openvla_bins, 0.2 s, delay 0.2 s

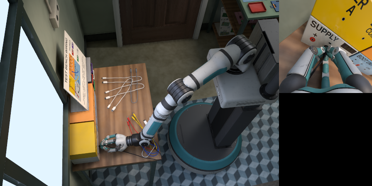R -213 307 1602, -96 19 19, 1 -68 73, 5, tips 0 -10 147, 9 -2 147, 5 9 147, -6 10 147, -11 -4 148. Base. Camera 2360, 0 -50 -87

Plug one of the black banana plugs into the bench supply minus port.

125 129 128 128 128 128 0 128 128 128 128 128 128 128 128 128 128 128 128 128 128 128 128 128 128
